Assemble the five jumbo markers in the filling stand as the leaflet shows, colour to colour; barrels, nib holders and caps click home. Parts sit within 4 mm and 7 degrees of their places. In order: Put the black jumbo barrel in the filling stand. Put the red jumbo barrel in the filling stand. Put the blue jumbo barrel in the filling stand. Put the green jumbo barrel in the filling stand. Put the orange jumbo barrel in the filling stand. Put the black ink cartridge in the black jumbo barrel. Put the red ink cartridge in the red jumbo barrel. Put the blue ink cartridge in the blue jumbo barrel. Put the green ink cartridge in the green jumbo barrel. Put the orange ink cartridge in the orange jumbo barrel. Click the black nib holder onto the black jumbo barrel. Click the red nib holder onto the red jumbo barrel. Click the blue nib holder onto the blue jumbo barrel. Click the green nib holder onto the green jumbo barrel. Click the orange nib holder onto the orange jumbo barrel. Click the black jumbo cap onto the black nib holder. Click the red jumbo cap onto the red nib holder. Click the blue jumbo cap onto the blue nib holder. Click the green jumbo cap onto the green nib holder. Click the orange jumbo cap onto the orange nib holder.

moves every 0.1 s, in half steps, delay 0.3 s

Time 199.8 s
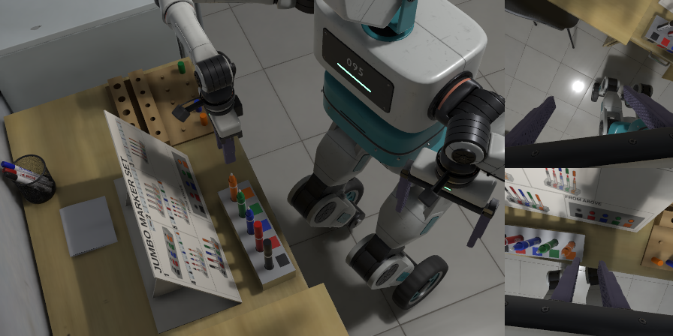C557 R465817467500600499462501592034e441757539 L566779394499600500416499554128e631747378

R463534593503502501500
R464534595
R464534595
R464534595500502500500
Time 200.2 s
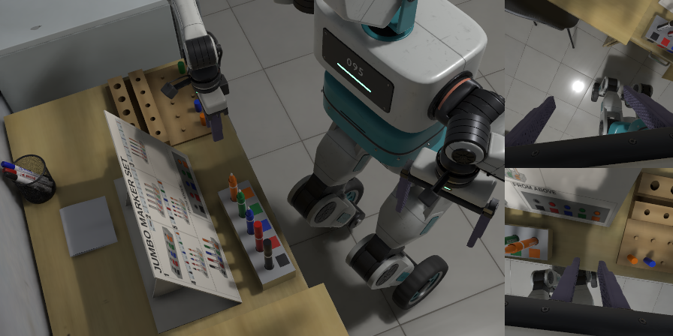C557 R457824488500600499463501593034e445762563 L566779394499600500416499554128e631747378

R463534593
R466534586
R471532574503502501500
R480524552
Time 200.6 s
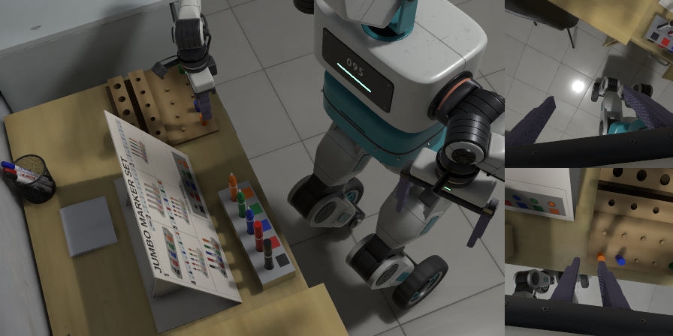C557 R449832510500600499464501593034e457765585 L566779394499600500416499554128e631747378

R490518530
R494510513
hold
hold
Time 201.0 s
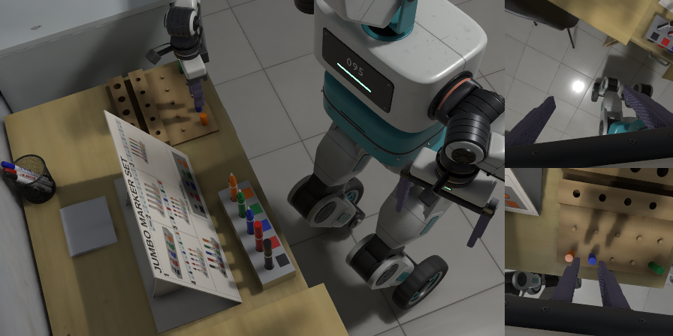C557 R444837521500600500465500594034e464765593 L566779394500600500416500554128e631747378

hold
R501510497
R502522499
R500534500
R500540500
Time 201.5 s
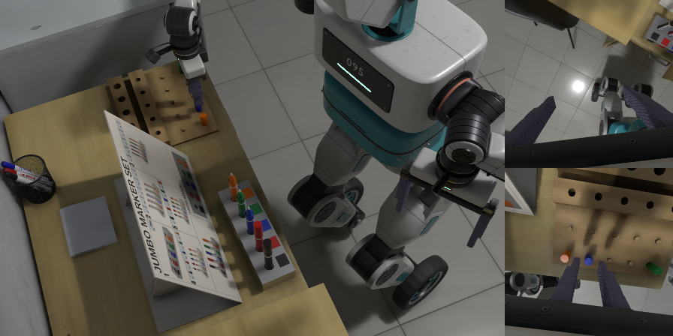C557 R444838522500600500465500594034e465765594 L566779394500600500416500554128e631747378

R500534500
R500524500
hold
R500502500
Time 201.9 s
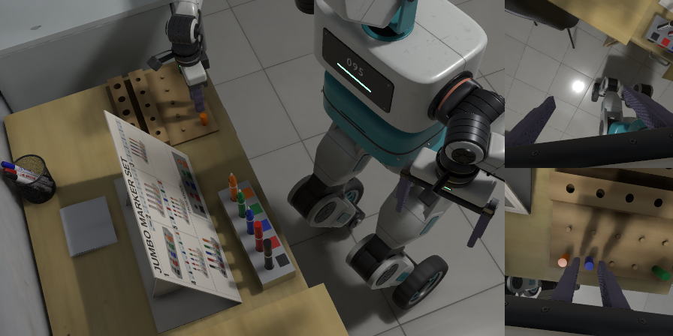C557 R444845522500600500465500594034e464766593 L566779394500600500416500554128e631747378

hold
R500500500498500501466
hold
hold
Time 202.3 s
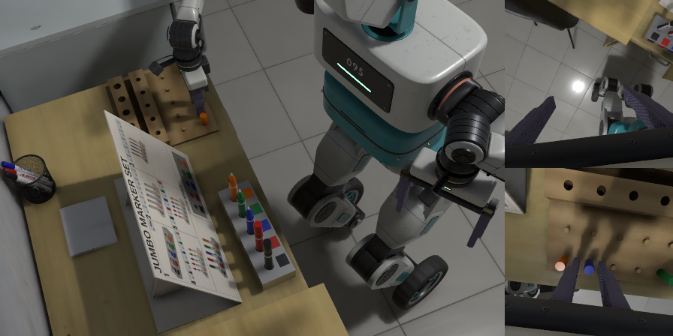C557 R444848522500600500465500594034e464767593 L566779394500600500416500554128e631747378

hold
hold
hold
hold
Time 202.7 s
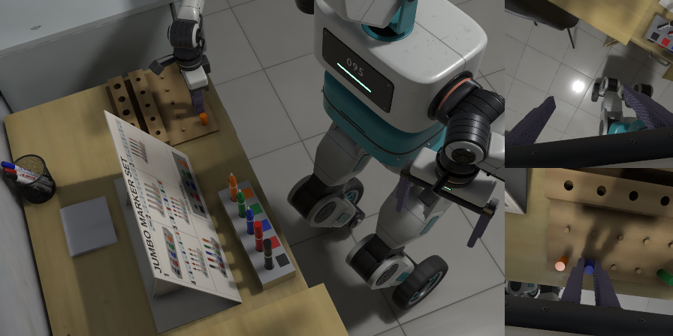C557 R444848522500600500465500594017e464766594 L566779394500600500416500554128e631747378

hold
R500488500
R501472497
R501450486
R501434471
R504430449502498499500
R505432429e448486438 Le500502500
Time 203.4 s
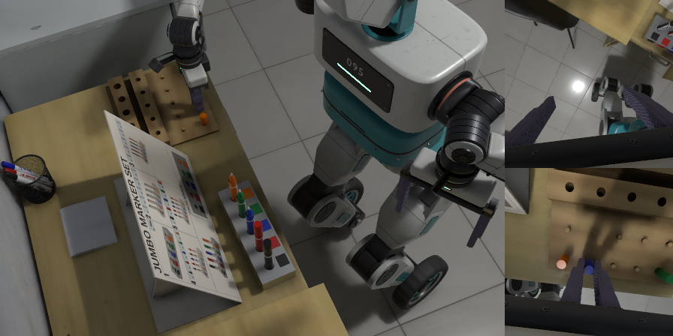C557 R444845522500600499465500594017e465766594 L566779394500600500416500554128e631747378

R508440418
R514448412500498500500
R522458409
R525462407
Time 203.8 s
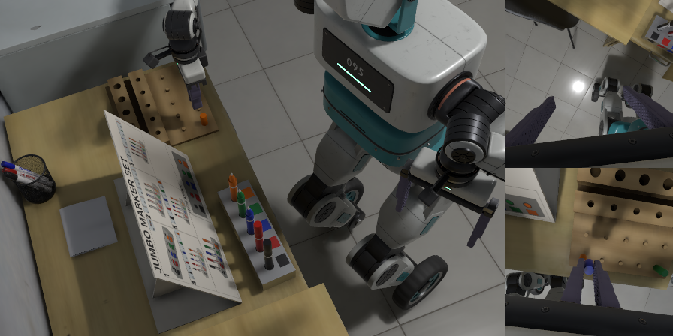C557 R445828509500600500464500593017e454763581 L566779394500600500416500554128e631747378

R532468407
R537472407498498501500
R540476409e482476403
R542478408497498499500e491474405
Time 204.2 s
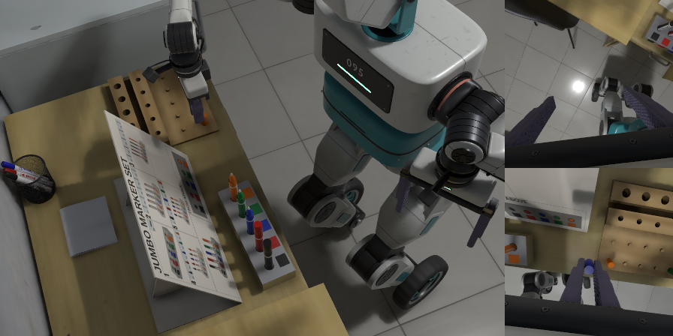C557 R450819489500600501464499593017e444760560 L566779394500600500416500554128e631747378

R545482409497498499500
R548484410
R547484408500498500500
R545484409
